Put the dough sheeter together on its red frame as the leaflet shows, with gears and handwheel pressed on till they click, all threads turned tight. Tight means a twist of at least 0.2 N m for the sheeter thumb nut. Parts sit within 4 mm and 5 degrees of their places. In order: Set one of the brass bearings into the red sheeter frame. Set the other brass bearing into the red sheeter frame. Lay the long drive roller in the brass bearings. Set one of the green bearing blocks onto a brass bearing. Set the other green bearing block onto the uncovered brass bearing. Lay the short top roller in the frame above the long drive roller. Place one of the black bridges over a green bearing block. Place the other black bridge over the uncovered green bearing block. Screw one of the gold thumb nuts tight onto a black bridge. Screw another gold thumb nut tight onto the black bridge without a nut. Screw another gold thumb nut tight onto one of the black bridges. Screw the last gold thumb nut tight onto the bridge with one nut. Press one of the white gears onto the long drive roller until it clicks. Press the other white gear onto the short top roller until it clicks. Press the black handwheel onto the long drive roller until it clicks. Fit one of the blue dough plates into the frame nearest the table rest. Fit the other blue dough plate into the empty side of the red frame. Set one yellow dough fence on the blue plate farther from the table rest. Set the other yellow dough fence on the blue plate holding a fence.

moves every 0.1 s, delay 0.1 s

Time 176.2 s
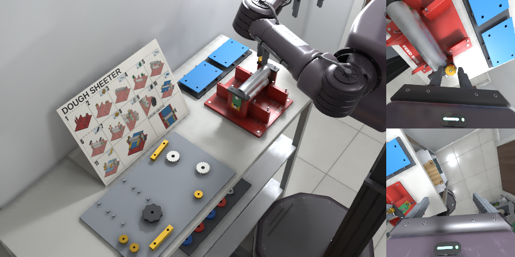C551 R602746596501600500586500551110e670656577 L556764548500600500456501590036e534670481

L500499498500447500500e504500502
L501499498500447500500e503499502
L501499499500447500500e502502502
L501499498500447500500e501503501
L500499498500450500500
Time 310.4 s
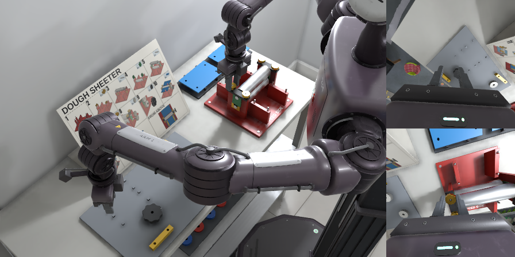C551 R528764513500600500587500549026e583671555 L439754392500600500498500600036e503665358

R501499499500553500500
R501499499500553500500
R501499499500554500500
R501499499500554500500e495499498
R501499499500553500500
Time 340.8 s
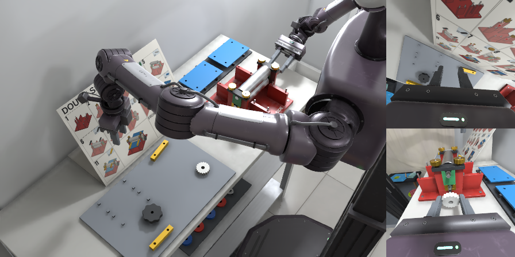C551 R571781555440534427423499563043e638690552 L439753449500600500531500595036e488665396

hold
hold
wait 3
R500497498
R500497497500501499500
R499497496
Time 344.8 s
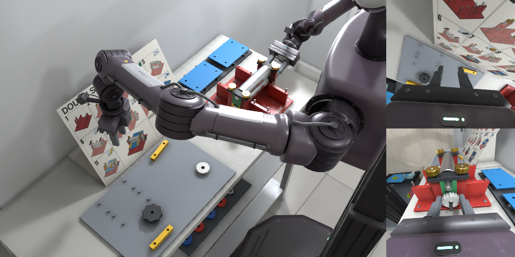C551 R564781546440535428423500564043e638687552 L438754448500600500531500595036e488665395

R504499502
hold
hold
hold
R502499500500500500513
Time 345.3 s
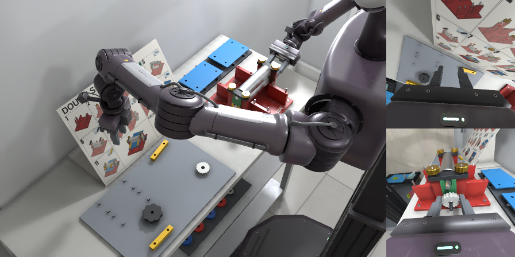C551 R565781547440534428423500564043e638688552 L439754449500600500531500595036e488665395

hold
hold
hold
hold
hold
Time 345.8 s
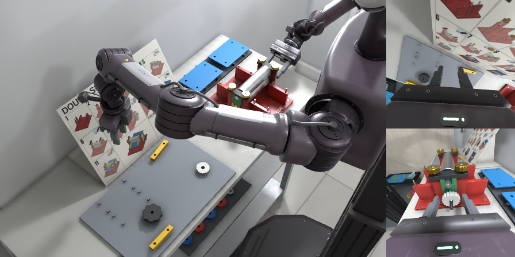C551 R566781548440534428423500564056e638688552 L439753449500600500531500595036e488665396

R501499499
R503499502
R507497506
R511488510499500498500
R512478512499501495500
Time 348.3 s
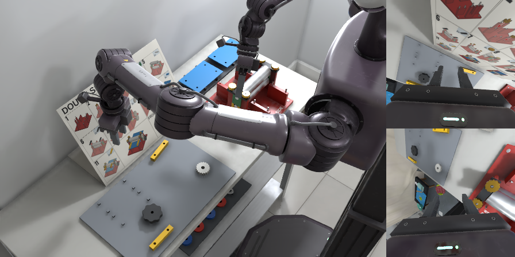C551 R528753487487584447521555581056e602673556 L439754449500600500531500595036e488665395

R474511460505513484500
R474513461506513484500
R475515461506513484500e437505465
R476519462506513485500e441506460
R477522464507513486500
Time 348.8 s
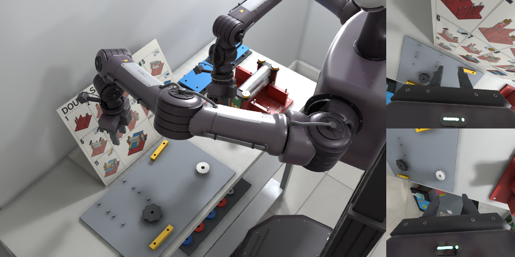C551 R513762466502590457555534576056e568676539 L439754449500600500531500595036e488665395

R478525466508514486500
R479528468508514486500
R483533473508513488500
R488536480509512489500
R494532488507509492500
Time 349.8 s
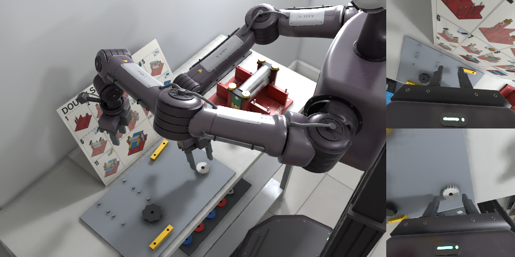C551 R501788449520594472582500558056e546690503 L439754449500600500531500595036e488665395

R501499500
hold
hold
hold
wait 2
R503499502
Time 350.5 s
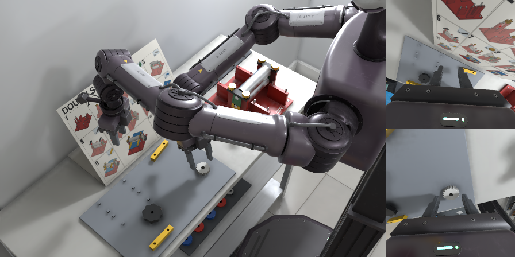C551 R501788448520594472582500558056e546690503 L439754449500600500531500595036e488665395

hold
R503499502
hold
hold
R502503499
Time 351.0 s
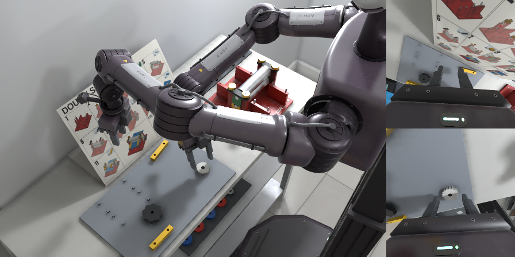C551 R502788449520594472582500558056e546690504 L439754449500600500531500595036e488665395

R502507499
R503511499
R502513500
R502511500
R502506500
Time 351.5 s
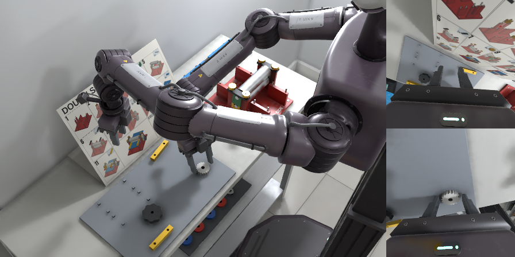C551 R502793449520594472582500558056e546693501 L439754449500600500531500595036e488665395

hold
hold
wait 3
R502501500500500500460
R502503500500499500460
R502503500500499500460
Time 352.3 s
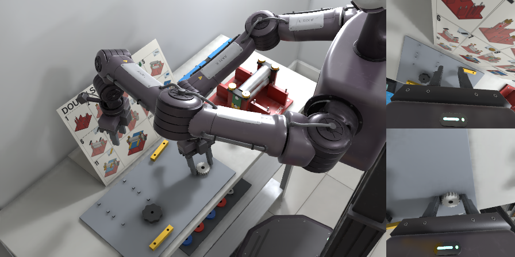C551 R502794449520594472581500558056e546694500 L439754449500600500531500595036e488665395

hold
hold
R503503500500500500460
R503503500500500500490
R503503500500500500490
R503503500501500500490
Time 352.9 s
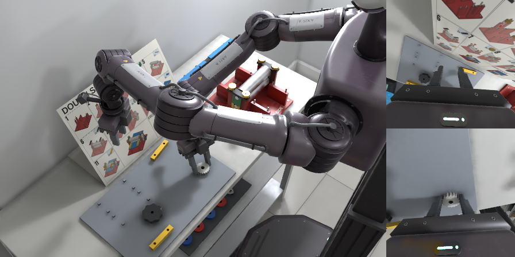C551 R501794448520594472581500558043e546694500 L439754449500600500531500595036e488665395

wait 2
R503498501
R502491502500500501500
R499480507498497503500
R498471515495493506500
R502466524493489510500
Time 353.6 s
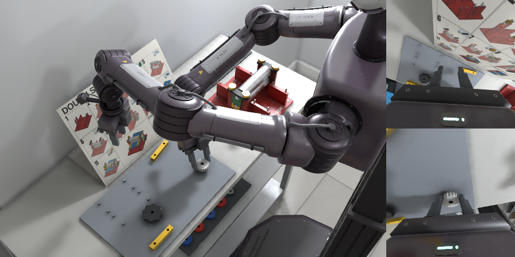C551 R500787451517594470578506562043e547689507 L438754448500600500531500595036e488665395

R507464532491486513500
R512465536491485515500e530477555
R517469537491485516500e537480553
R520473538492484516500e541484548
R521475538493485516500e545485542
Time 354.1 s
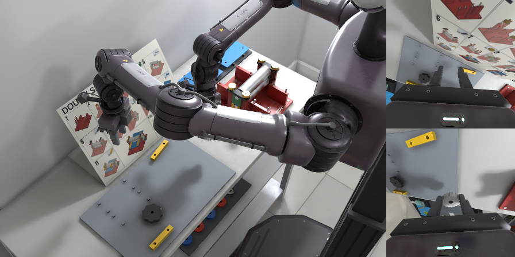C551 R507770471500591458552535578043e566678537 L439754449500600500531500595036e488665395

R522477539494485517500
R523479540494486518500
R524482540495486518500
R525482541496486518500
R526484540497486519500
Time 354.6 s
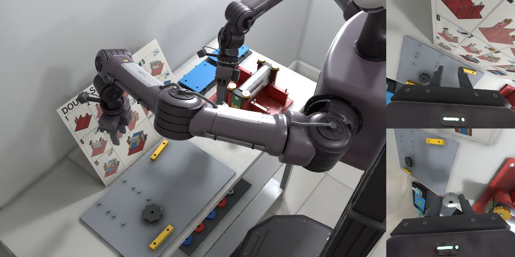C551 R519758493483583447514555582043e597673554 L439754449500600500531500595036e488665395

R527485540497487519500
R527487540498488519500
R528488540499488520500
R528489539500488521500
R529491539501488521500
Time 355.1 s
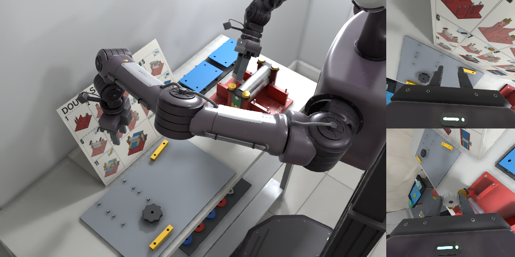C551 R533751516467572439474555579043e629673556 L439753449500600500531500595036e488665395

R529493539501489521500
R529494539501490521500
R531497538502491521500
R532500537503491521500
R532503536504491522500
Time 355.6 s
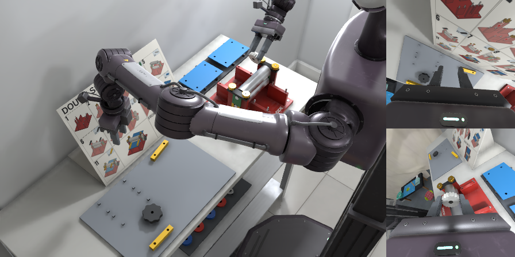C551 R550749538452557434441535573043e648676550 L439753449500600500531500595036e488665396

R533507535504492522500
R533514531505493522500
R531521526505494522500
R524527515505495520500
R517530506505497517500
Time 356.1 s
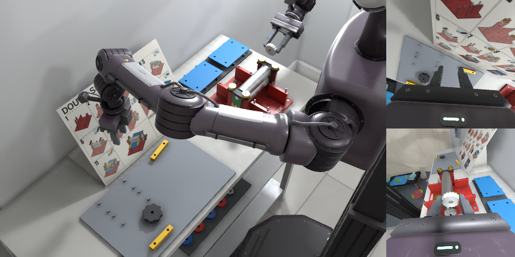C551 R566759554440541431425501566043e649677549 L439753449500600500531500595036e488665396

R512528499505498514500
R507523493503498510500
R502515490502499506500
R498506491501500503500
R497500494
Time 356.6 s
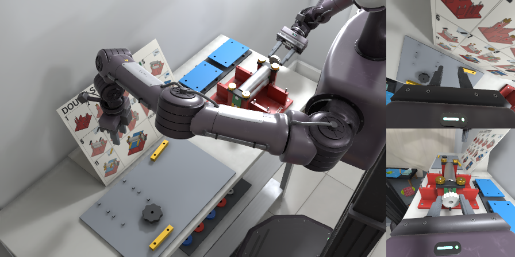C551 R569770552436534431424486563043e646680551 L439754449500600500531500595036e488665395

hold
hold
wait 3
R499497497
hold
hold
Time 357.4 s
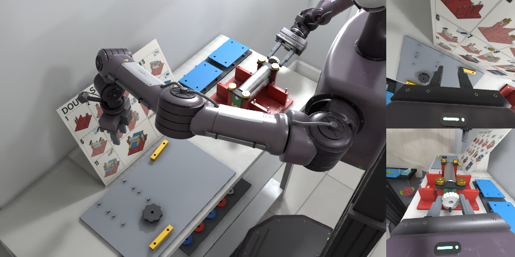C551 R569770551436533431424486563043e646680551 L439754449500600500531500595036e488665396

hold
hold
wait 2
R499499495
R498500493501501500500
R498500493
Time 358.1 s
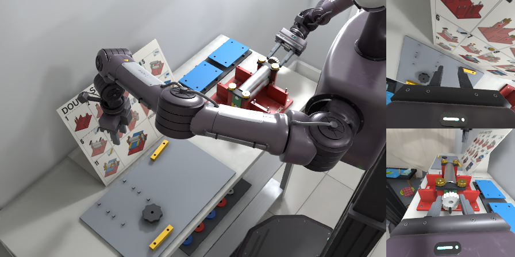C551 R568770550436534431424485564043e646680551 L439754449500600500531500595036e488665396

R497498493500500500500
R497498494
R497499495
R498499496
hold
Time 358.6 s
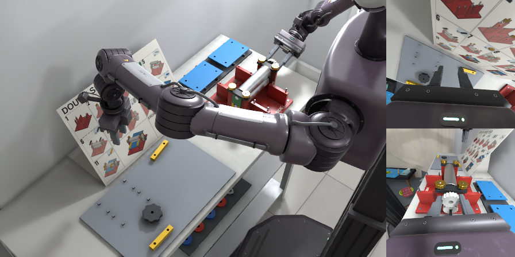C551 R566770548436534431424485564043e646680551 L439754449500600500531500595036e488665396

hold
hold
R498499495
R496499493
R494499491
R494499491
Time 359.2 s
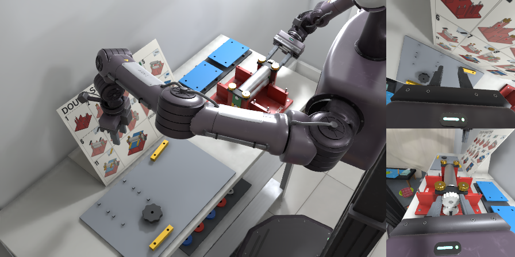C551 R565770546436534431424485564043e646680550 L439754449500600500531500595036e488665396

R492499488
R490499486
R489499484
R488499483
R489499483
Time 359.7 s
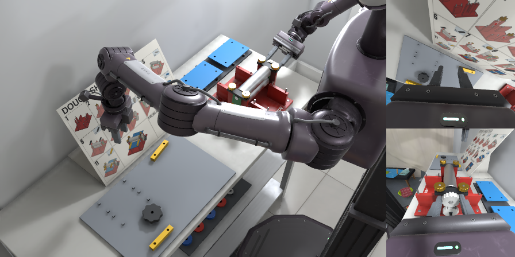C551 R565770546435535432425486564042e647679550 L440753450499600500531501595036e488665396

hold
hold
R491499486
R493499489
R496499493
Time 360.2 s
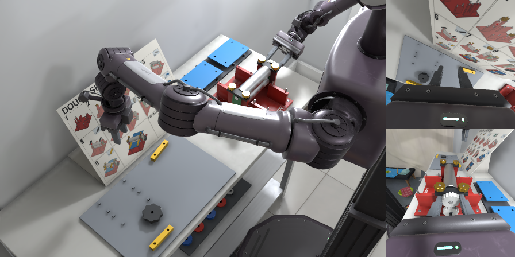C551 R565770546436535432425486564042e647679550 L439753449500600500531500595036e488666396

R499499496
R500499498
R501499500
R501499500
hold
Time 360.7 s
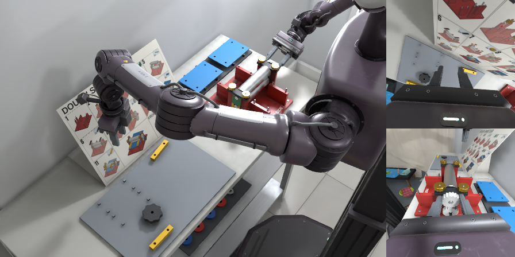C551 R565770546436534431424486563042e646680550 L439754448500600500531500595036e488665395

hold
hold
R502499500500500500514 L501499499500500500534
hold
hold
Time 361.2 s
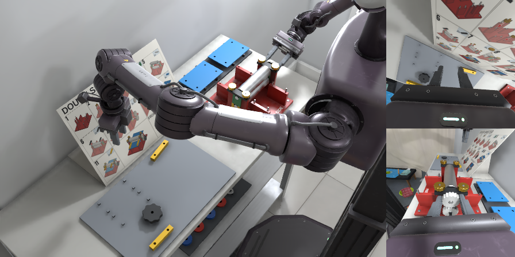C551 R565770546436534431424486563042e646680551 L439753449500600500531500595036e488665396

hold
hold
L501500497
hold
R503498502 L503502494
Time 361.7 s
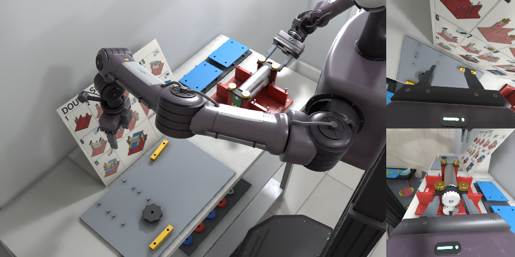C551 R566770547436534431424486564056e646680551 L439753449500600500531500595070e488665396

R507498507500501498500 L506505490
R510498511499504489500 L510509483
R511496513499507479500 L514512476
R506491510499512471500 L518516467
R500486504498516465500 L521519460
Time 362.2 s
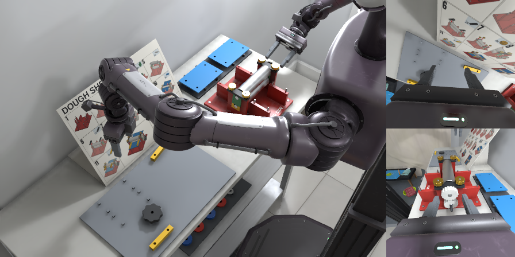C551 R569769553439547436429503570056e652677548 L444758441500600500531501595070e487667382

R495483499499520463500 L523521457500501500500
R493484496501522464500 L524522457
R492486495502525466500 L524523457
R490486495504527467500 L523525459
R490486495506529469500 L521527463500501500500
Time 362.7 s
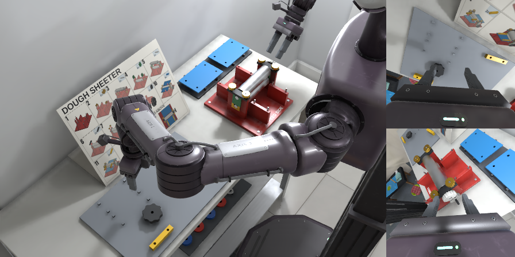C551 R566761552460582458478536591056e655676546 L456770418499600500532501595070e491671358

R489487495508531472500 L518529467e509508476
R489487494510532474500 L513528476e506508487
R489487494511532477500 L508524486e502507496
R490491495511529482500 L504517494
R491494495510524486500 L502509498
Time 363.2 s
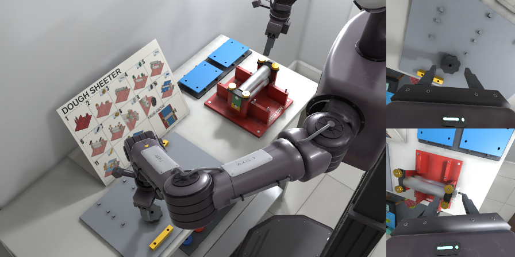C551 R560754549489599490546514588056e637674554 L464785405499600499533501595070e494676351

R494497496507516491500e467493507 L501503500
R497499497504509495500e479491504 L501500500
R501500498502504498500
R502500499
hold
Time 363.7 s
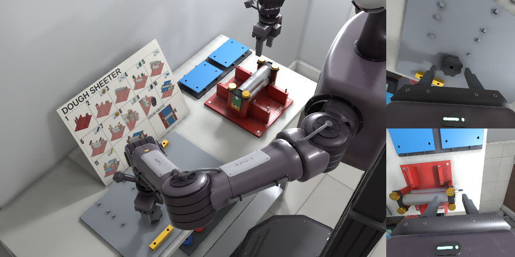C551 R557753548501600500564499576056e628671556 L464787405499600499533501595070e494676351

hold
hold
hold
hold
hold
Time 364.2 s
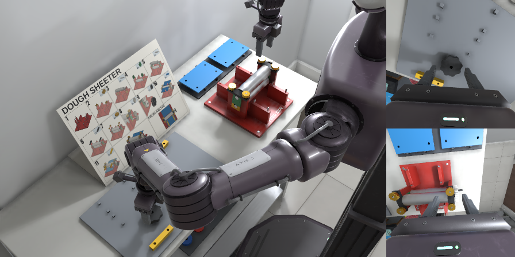C551 R557753548501600500564499577056e628671556 L464787405499600499533501595070e494676351

hold
R502500500 L501499500
hold
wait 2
L500502500501501500500
L500506501501501499500
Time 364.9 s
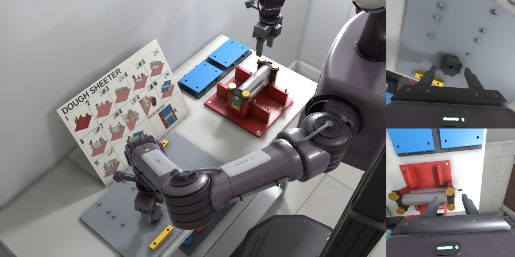C551 R557754548501600500564499577056e628671556 L463787406499600500533500594070e494676351

L500510501
L500512501
L500509500
L501505499
hold
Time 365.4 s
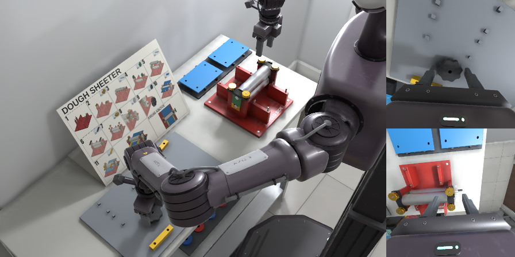C551 R557754548501600500564499577056e628671556 L463792406500600500533500594070e493679353

L501500499
hold
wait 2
L501499499500501500460
L501499499500501500460
L501499499500500500460
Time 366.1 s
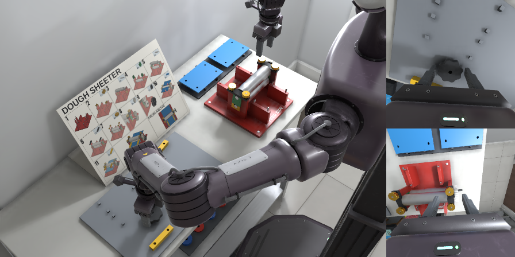C551 R557754548501600500564499577056e628671556 L463792406500600500534500594070e493679353

hold
hold
L501500499500500501460
L501500499500500501490
L501500499500500500490
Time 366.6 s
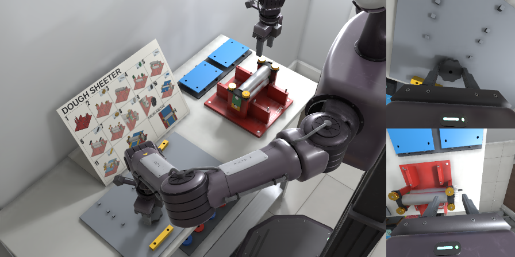C551 R557754548501600500564499577056e628671556 L463792406500600500534500594057e493679353

L501500499500500499490
hold
hold
L501495500
L503490502500501501500
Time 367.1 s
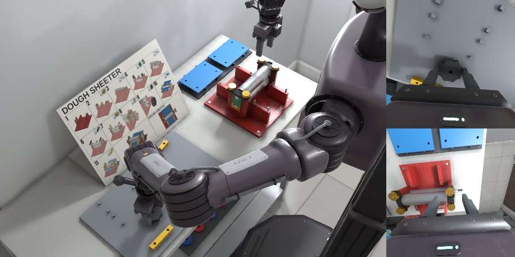C551 R557754548501600500564499577056e628671556 L463792406501600500534500594057e493678353

L508484509500503501500
L516482517500505500500
L524484527500507500500e493493515
L530489534500509500500
L533492539500510500500
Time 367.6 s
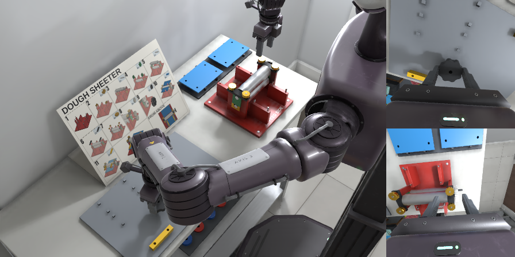C551 R557753548501600500564499577056e628671556 L471785415500600500542500591057e491675357

L534496540500510499500
L534498539500510499500
L534499539500510500500
L534500539501510500500e494502540
L534502538501510500500
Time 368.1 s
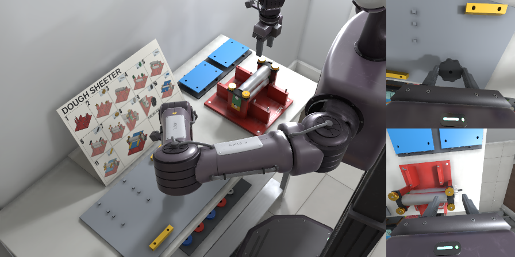C551 R557754548501600500564499577056e628671556 L489783438500600500559500581057e487677376

L534503538500510500500
L534503539500509500500
L533504539500509500500
L533506538501510500500
L532508536501510500500
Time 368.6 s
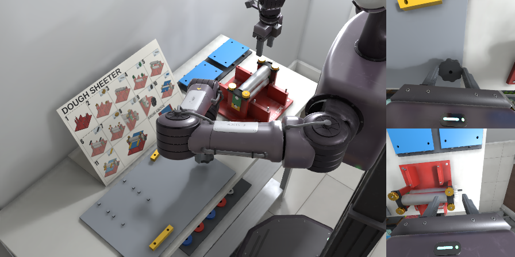C551 R557754548501600500564500577056e628672556 L507786460500600500573500569057e489681400

L529509532501509500500
R500499498 L521510524500506500500
L513511514500504500500
L506509506
L502507500
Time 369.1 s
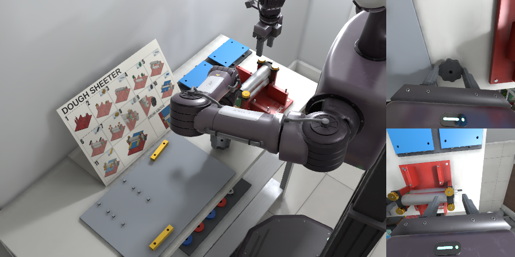C551 R557754548500600500564500577056e628671556 L519791474500600500581500559057e494687414

L500505498
L500504498
L500503499
L501502499
hold
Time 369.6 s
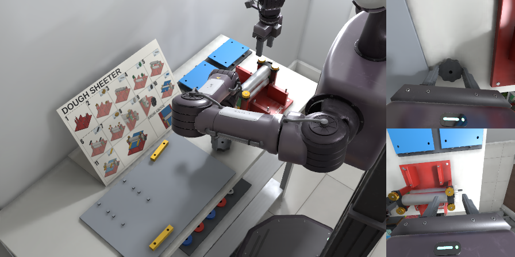C551 R557754548501600500564500577056e628671556 L519794474500600500581500559057e494688414

L500500498
hold
hold
R500499499500500500514 L500500498500500500513
hold
